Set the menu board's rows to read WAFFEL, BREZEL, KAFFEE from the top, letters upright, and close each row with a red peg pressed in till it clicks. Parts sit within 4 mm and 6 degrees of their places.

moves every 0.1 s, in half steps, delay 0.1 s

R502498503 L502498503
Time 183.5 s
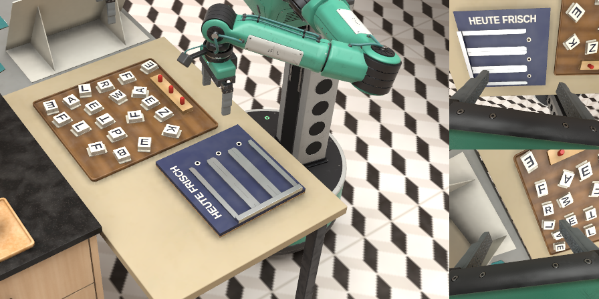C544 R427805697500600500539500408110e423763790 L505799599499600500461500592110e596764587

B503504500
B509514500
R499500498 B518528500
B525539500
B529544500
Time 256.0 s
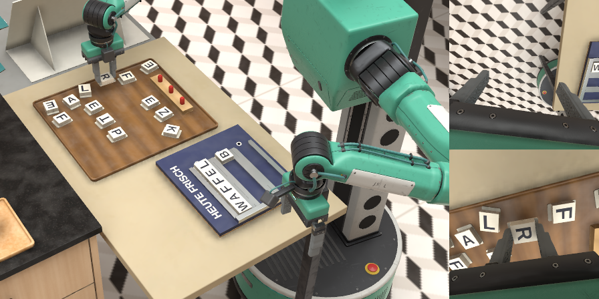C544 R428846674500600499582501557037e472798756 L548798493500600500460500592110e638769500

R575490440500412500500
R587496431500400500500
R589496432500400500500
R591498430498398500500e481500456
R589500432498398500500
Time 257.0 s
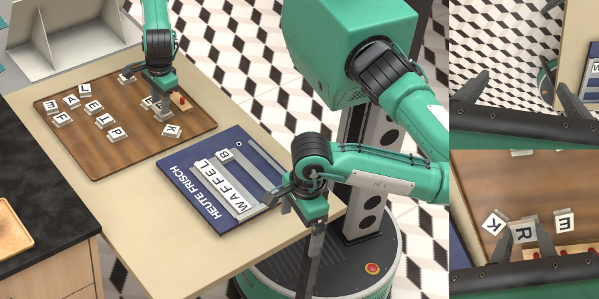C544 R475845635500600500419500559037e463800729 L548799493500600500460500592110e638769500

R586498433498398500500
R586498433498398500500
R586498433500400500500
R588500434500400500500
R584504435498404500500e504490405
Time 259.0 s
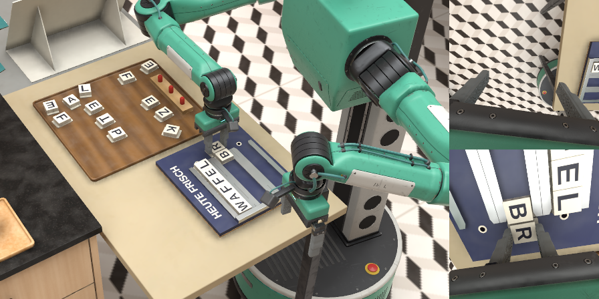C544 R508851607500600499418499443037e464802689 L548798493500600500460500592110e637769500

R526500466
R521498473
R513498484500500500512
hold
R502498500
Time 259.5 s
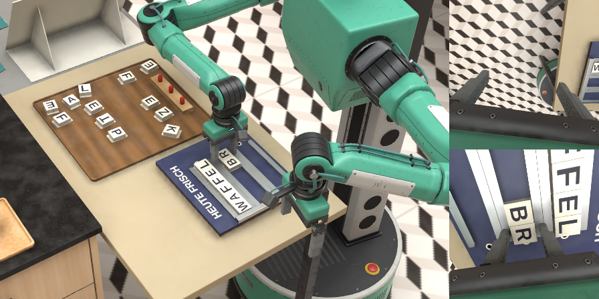C544 R512851600500600500418500443049e466802681 L548799493500600500460500592110e637769500

R502498502
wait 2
R502474502
R499452504498502500500
R492458511498514500500
R482480521500530500500
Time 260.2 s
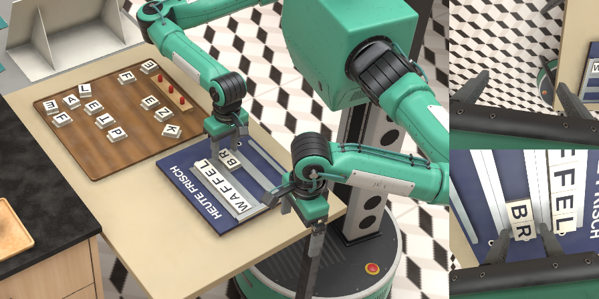C544 R512845601500600499417499444049e465799682 L548799493500600500460500592110e637769500

R467494541500556498500
R452498557500580498500
R444498566500592500500
R442498565502594500500
R444498566502594500500
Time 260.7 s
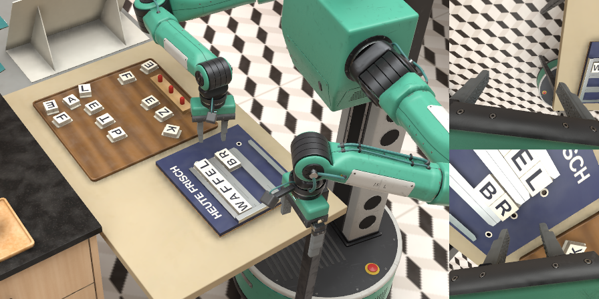C544 R501844613500600499400500505049e462801700 L548798493500600500460500592110e637769500

R444498566500596500500
R444498566500596500500
R444500566500594500500
R444500566502594500500
R442498565502594500500
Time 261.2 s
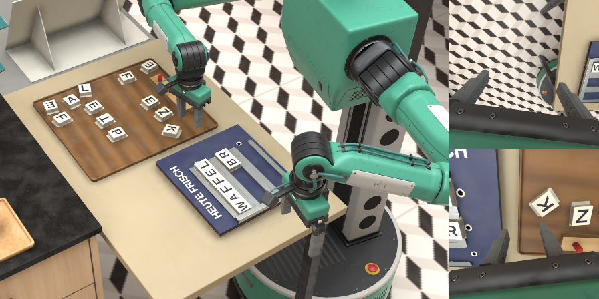C544 R485844630500600499440501580049e462804722 L548798493500600500460500592110e638769500

R443498563500594500500
R445500564500594500500
R444500566500594500500
R442500565500596500500
R443500563500594500500
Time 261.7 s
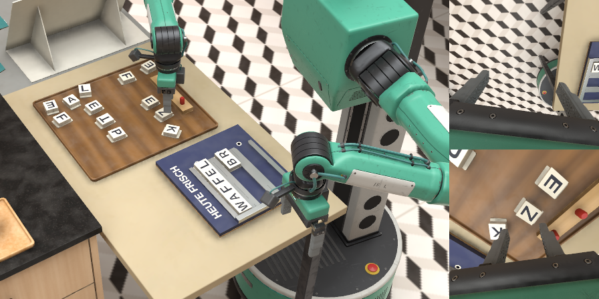C544 R470844647500600499523501597049e467805741 L548799493500600500460500592110e638769500

R447506562502588498500
R461518548502568498500
R475526530500544500500
R489518514500520502500
hold
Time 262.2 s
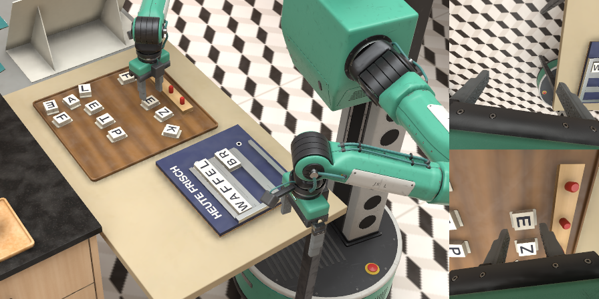C544 R459848659500600499575500566049e471806751 L548798493500600500460500592110e638769500

R502498502500500500500
hold
hold
R502516500
R502532500
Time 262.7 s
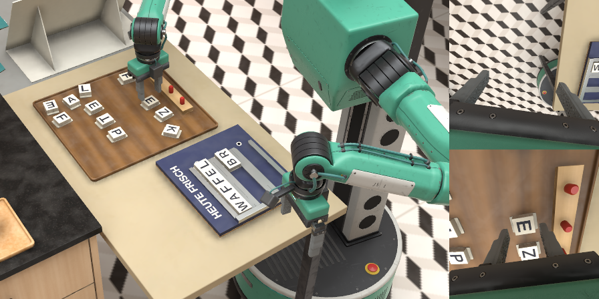C544 R459849659500600499575500566049e471806751 L548798493500600500460500592110e637769500

R502532502
R500522502
hold
R502504502
hold
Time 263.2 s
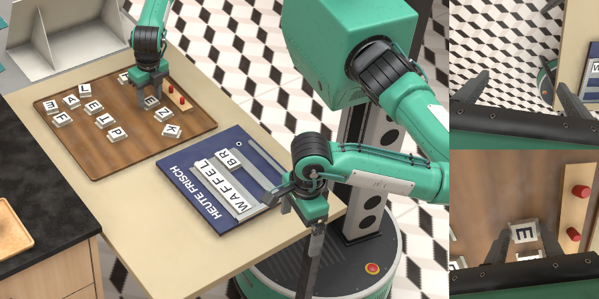C544 R459855659500600499575500566049e472809751 L548798493500600500460500592110e638769500

R502500502500500500479
R502498502
hold
hold
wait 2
R500472502
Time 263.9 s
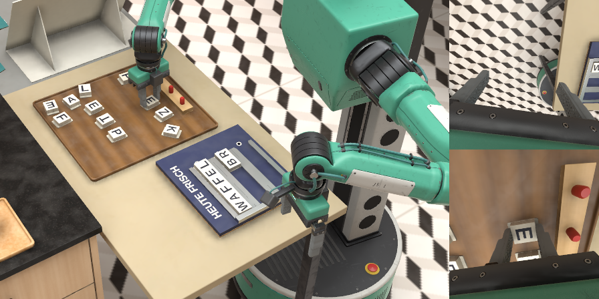C544 R459855659500600499575500566037e472809751 L548798493500600500460500592110e638769500

R502448500e489472494
R507438493500488502500e486470489
R516446487500472500500
R531464471500444500500
R544482457500418500500
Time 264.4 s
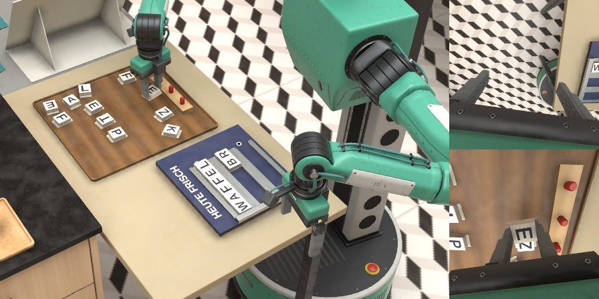C544 R462842655500600499559501581037e469803747 L548798493500600500460500592110e638769500

R551494450500408500500
R553498450498406500500
R551498452498406500500
R551498452498404500500
R551498450498404500500
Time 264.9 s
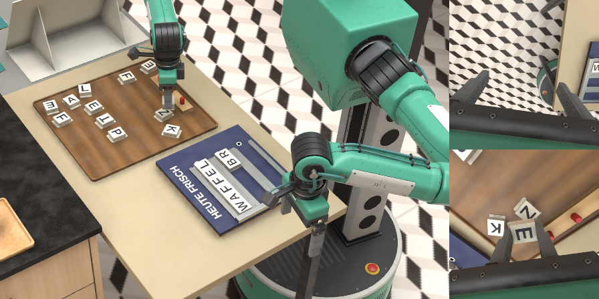C544 R476842641500600499477501597037e464804733 L548798493500600500460500592110e638769500

R551498450498406500500
R551500452500406502500
R551500452500406502500e489490433
R551498452498406500500e493490434
R551496450498406500500e495490432
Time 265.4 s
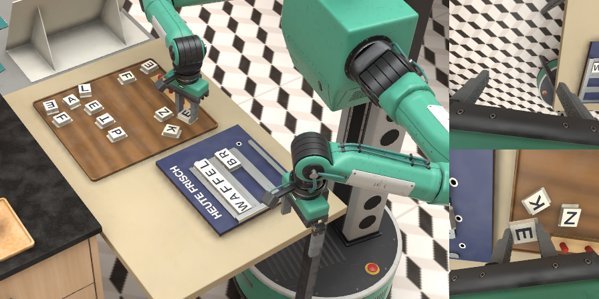C544 R489842628500600500411500545037e461802716 L548799493500600500460500592110e637769500

R551498450498404500500
R551500452498406500500
R551502452498406500500
R548508453500410500500
R539522464500430500500
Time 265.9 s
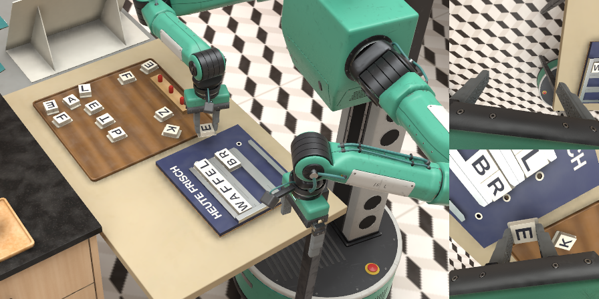C544 R502843614500600500408500461037e462800697 L548799493500600500460500592110e637769500

R524532480498456500500
R511524494498480500500
hold
hold
R502498502500500500500
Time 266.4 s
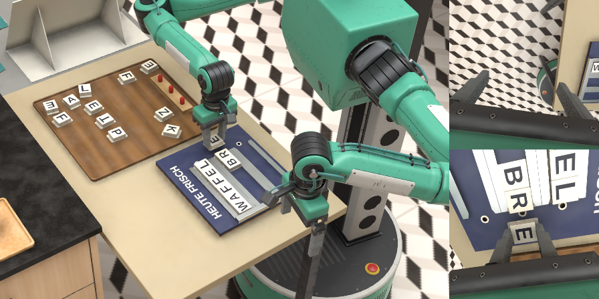C544 R505848611501600499417500443037e463802694 L548798493500600500460500592110e637769500

R502500502
R500508500
R500518498
R505518495
R508512491
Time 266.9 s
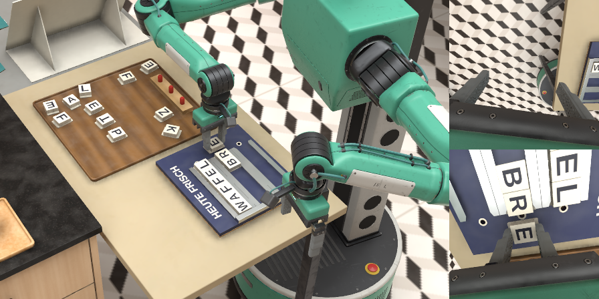C544 R506851610501600500418500443037e463804693 L548799493500600500460500592110e638769500

R513504484
R518500477
R525500470
R526500466
R521498473
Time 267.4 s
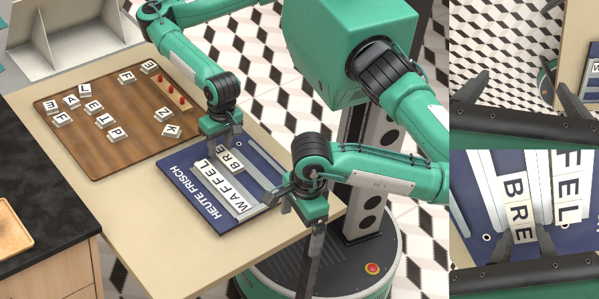C544 R510851603500600500418500443037e465804684 L548799493500600500460500592110e637769500

R513498484498500500512
R507498495
hold
R502498502
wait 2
R502474502
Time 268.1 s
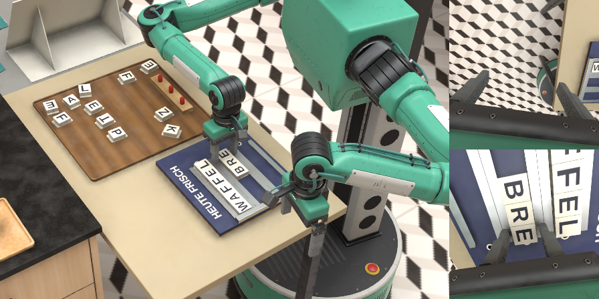C544 R512851600501600499418500443049e466804682 L548798493500600500460500592110e637769500

R499452504500498502500
R489458514
R475480530500498500500
R448494558500496500500
R425498583500494500500
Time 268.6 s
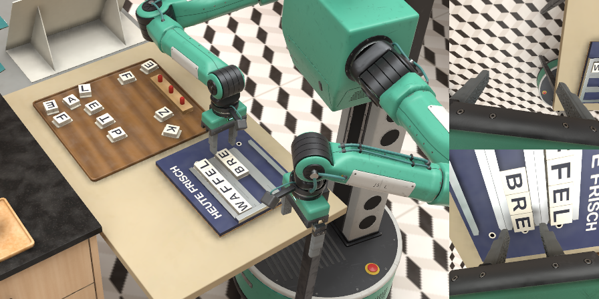C544 R508844604500600499419499442049e463800689 L548799493500600500460500592110e637769500

R417498594500494500500
R417498596500492500500
R417498594502492500500
R415500593502492500500
R415502593500492500500
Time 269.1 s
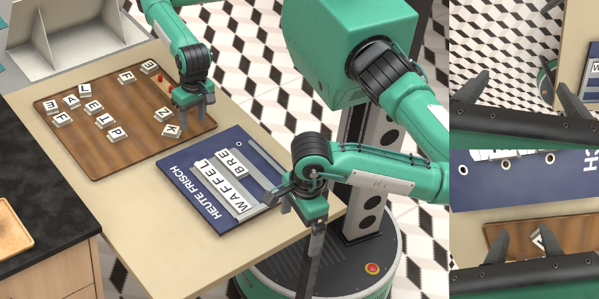C544 R486844629500600499423499437049e461797721 L548798493500600500460500592110e638769500

R418506592500494500500
R440516569500496500500
R462526544
R485520520502498500500
hold
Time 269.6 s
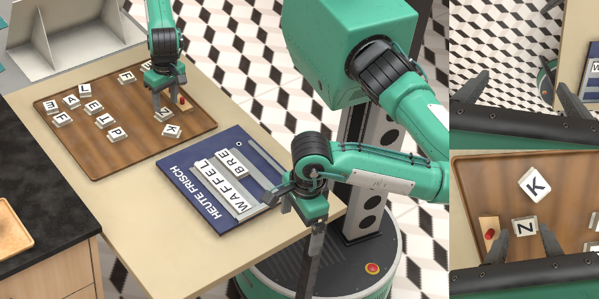C544 R470848646500600499426500433049e465797740 L548798493500600500460500592110e638769500

hold
R502498502
R500502502
R500514502
R502526500
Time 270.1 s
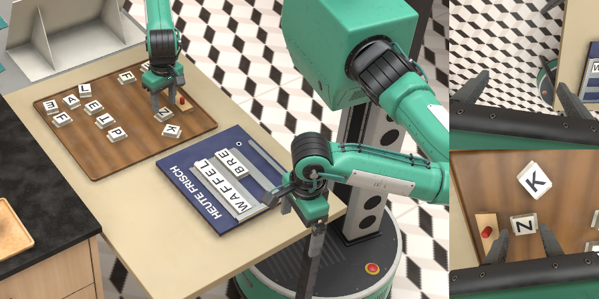C544 R469849646500600500426500433049e465797740 L548798493500600500460500592110e638769500

R502528502498502500500
R502522502
R502512502
hold
R500498502
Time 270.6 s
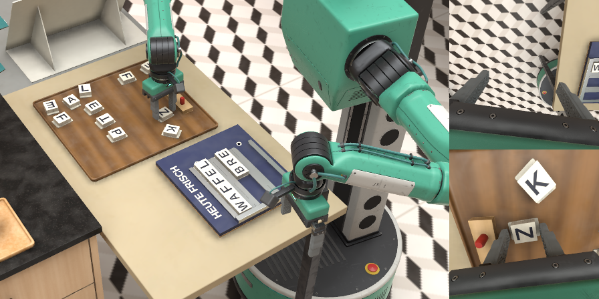C544 R470855646500600499425500434049e465800740 L548798493500600500460500592110e638769500

R500498502500500500479
hold
hold
hold
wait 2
R502472502
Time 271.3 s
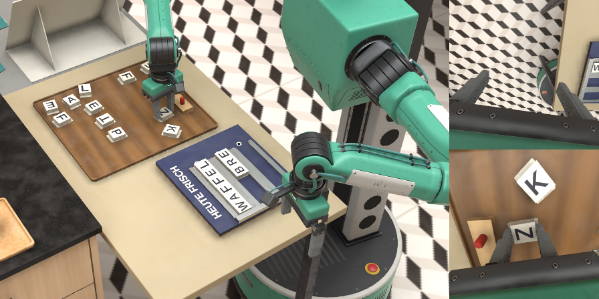C544 R470855646500600499425500434037e465800740 L548799493500600500460500592110e638769500

R504448501
R514448490
R529466474502502500500
R556480446502506500500
R580490424500508500500
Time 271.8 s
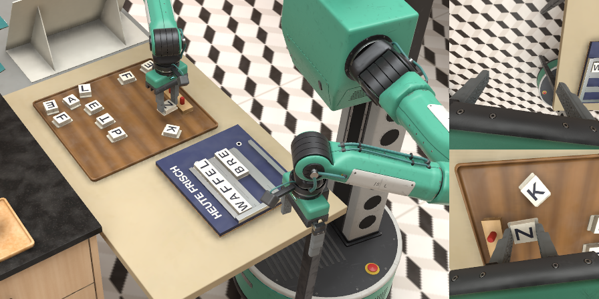C544 R476845640500600500424500435037e462797732 L548798493500600500460500592110e638769500

R592496412500508502500
R592498412500508500500
R592500412498510500500
R587504417498510500500
R567510438
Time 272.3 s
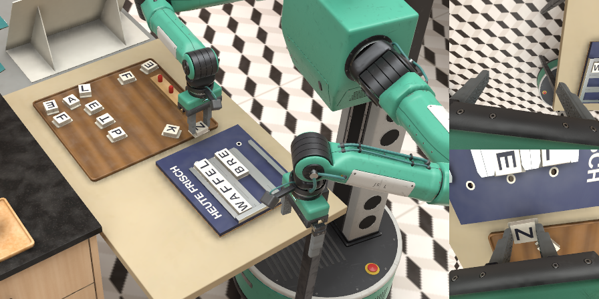C544 R500845616500600500419500442037e461801701 L548799493500600500460500592110e637769500

R543516463498504500500
R519512485
R506504499
hold
hold
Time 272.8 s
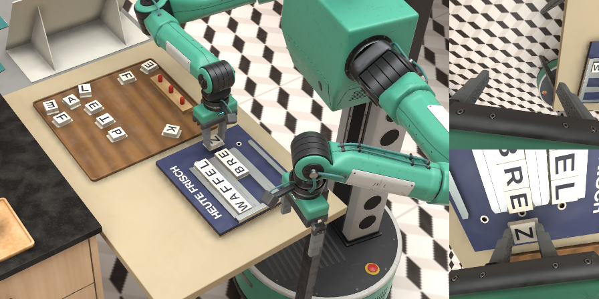C544 R505848611500600499418499443037e463803694 L548798493500600500460500592110e637769500

R502510500
R502520498
R505518497
R507510493500500500500
R513504484
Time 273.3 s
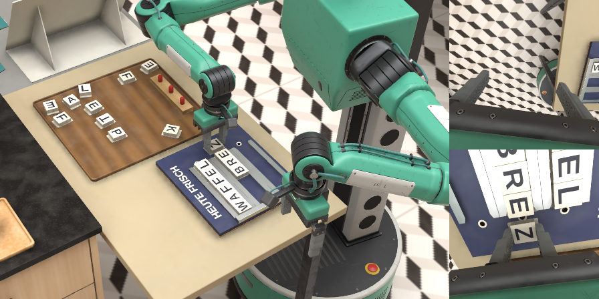C544 R506851610500600499418499443037e464805692 L548798493500600500460500592110e638769500

R520502475
R526502468
R526500466
R521500473
R515500484500500500512
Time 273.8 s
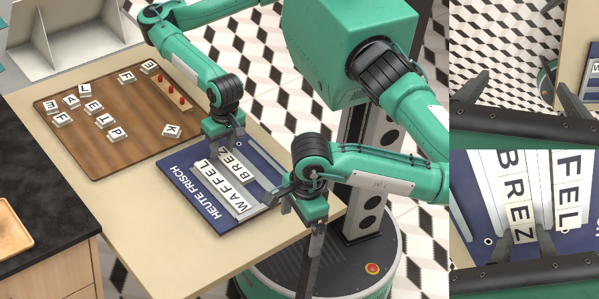C544 R512851602500600500418500443037e466805683 L548799493500600500460500592110e637769500

R507500495
hold
hold
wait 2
R502472502
R499450504
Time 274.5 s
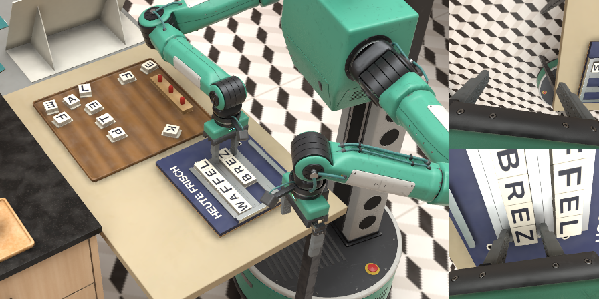C544 R512851601500600500418500443049e466804681 L548799493500600500460500592110e637769500

R493458515498498500500
R482480535
R462494569500496500500
R447496597500496500500
R441498608500496500500
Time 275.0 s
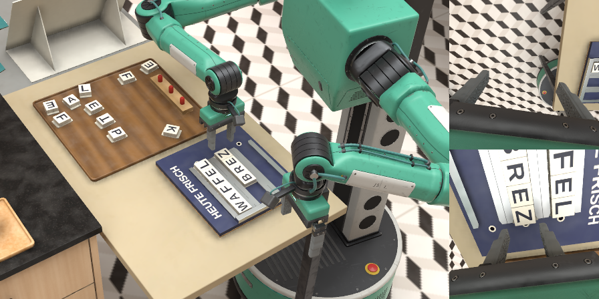C544 R506844611500600499419499441049e462801696 L548799493500600500460500592110e637769500

R441498610500494500500
R441500610502494500500
R441500610502494500500
R441500610
R441498610500496500500
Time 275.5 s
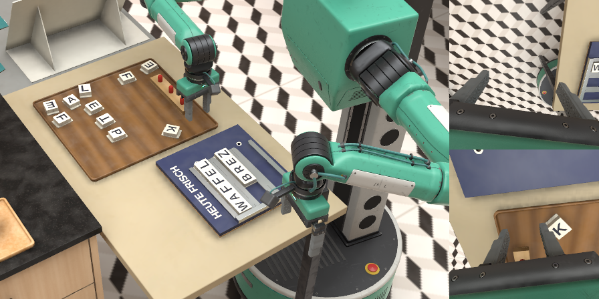C544 R490844639500600499422499437049e463798732 L548799493500600500460500592110e638769500

R441498610500494500500
R439498609500494500500
R439498609500494500500
R441500608
R441500610502496500500e560470599
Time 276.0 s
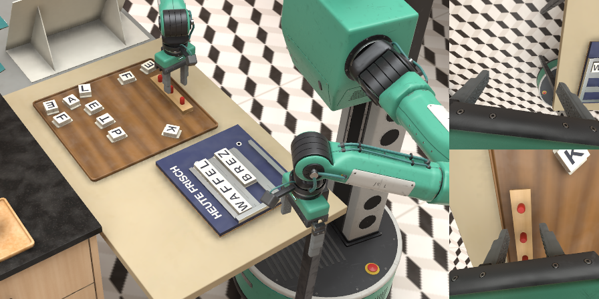C544 R474844668500600499425499433049e476793765 L548798493500600500460500592110e638769500

R439500609502494500500
R439502609500494500500
R442506604500496500500
R458516580500496500500
R473526550
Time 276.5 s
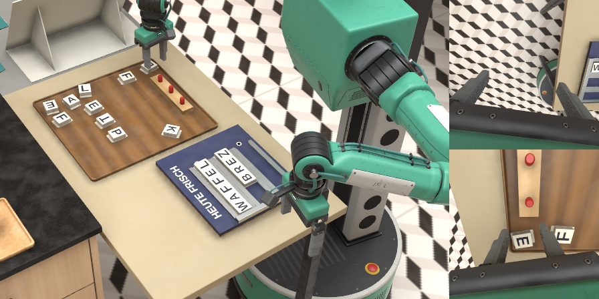C544 R458845696500600499428499430049e492787785 L548798493500600500460500592110e637769500

R488520522
R497506508502500502500
hold
hold
hold
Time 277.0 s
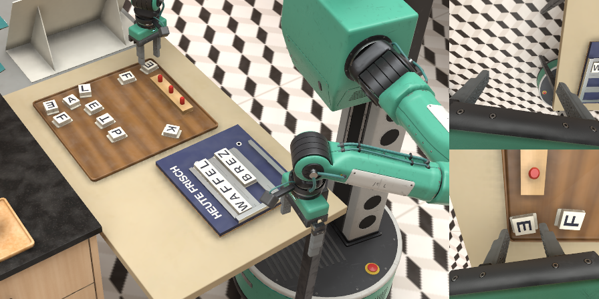C544 R456848700500600499429499430049e494787786 L548798493500600500460500592110e637769500

hold
R502500500
R502500498
hold
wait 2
R500514502
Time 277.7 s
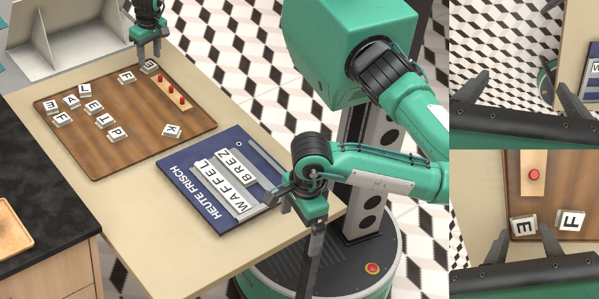C544 R456849700500600499429499430049e493788786 L548798493500600500460500592110e637769500

R500528502500502500500
R500530502
R500522500
hold
R502502500
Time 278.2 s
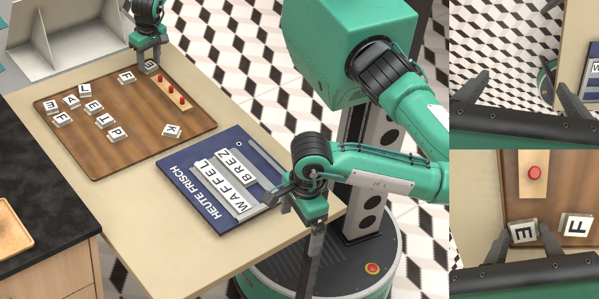C544 R456855700500600500428500430049e493789785 L548798493500600500460500592110e637769500

hold
R502498502500500500479
hold
hold
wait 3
R500472500
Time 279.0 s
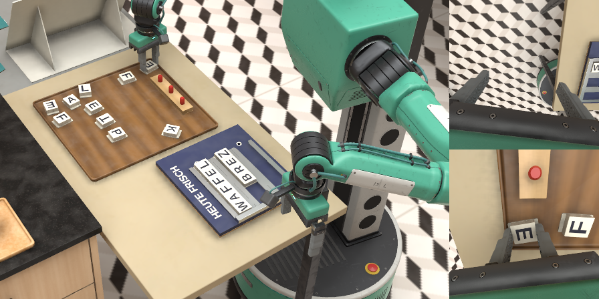C544 R456855700500600500428500430037e493789785 L548798493500600500460500592110e637769500

R502448498
R511440486
R522448467e479492482
R537466435500504500500e458500460
R552484405500506500500e439510439
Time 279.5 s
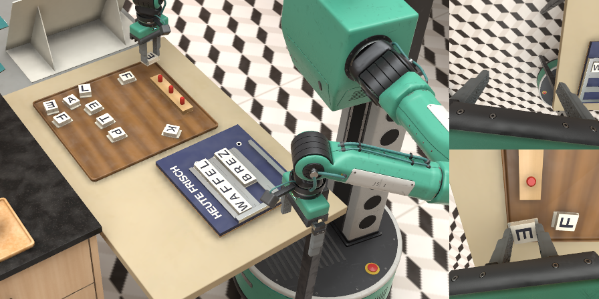C544 R458843695500600499428499431037e489787782 L548798493500600500460500592110e637769500

R561494393500506498500
R563496391500506498500
R563498393500506500500
R563500393498506500500
R563500393498506500500
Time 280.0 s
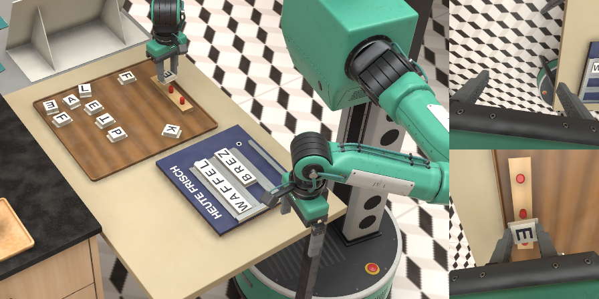C544 R474842666500600500424500435037e471793756 L548798493500600500460500592110e637769500

R563500393e450514374
R562498395500504500500
R563496393500506500500
R563498393498506500500
R561500393498506502500
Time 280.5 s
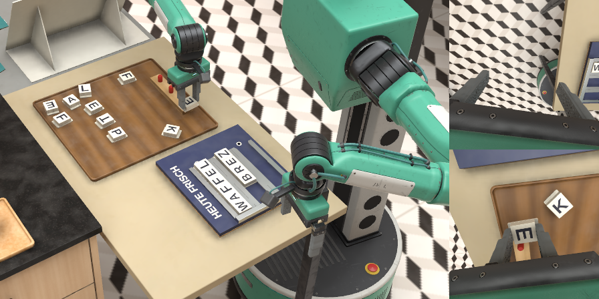C544 R491842637500600500421500439037e461797721 L548799493500600500460500592110e637769500

R560502395498506502500
R560508398498506500500
R545522424
R528532454498502500500
R511524482
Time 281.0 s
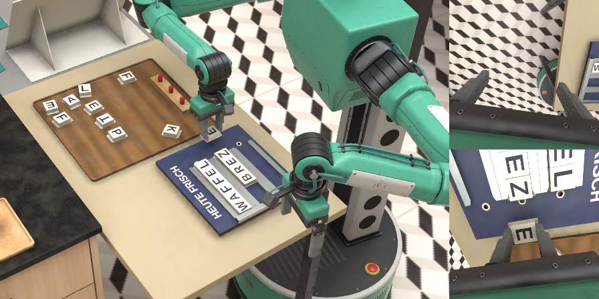C544 R505845612500600500418500442037e462802694 L548799493500600500460500592110e637769500

hold
R502500502
hold
R502500502
R500510502
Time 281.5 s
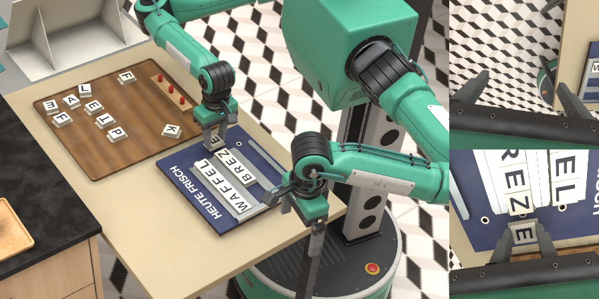C544 R506848610500600499418499443037e463802693 L548798493500600500460500592110e637769500

R502518500
R505518497
R508512491
R513504484
R518502475
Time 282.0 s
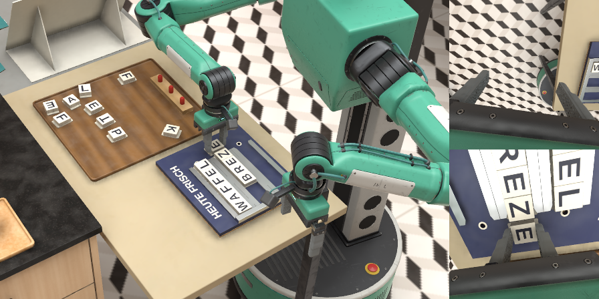C544 R507851609500600499418500443037e464804691 L548798493500600500460500592110e637769500

R524502467
R526502466
R522500475
R515500484500502500512
hold
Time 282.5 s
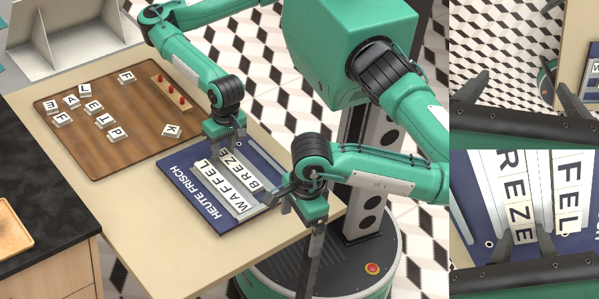C544 R512851601500600499418500443041e466805682 L548799493500600500460500592110e637769500

hold
hold
hold
hold
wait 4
R501482504
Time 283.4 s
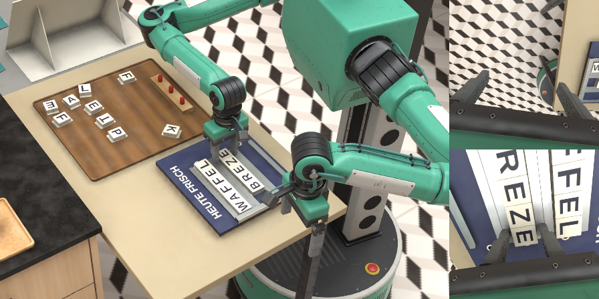C544 R512852600500600499418500443049e466805681 L548798493500600500460500592110e637769500

R499470506
R486474512500508500500
R467486525500518500500
R435494548500536500500
R406496567500552500500
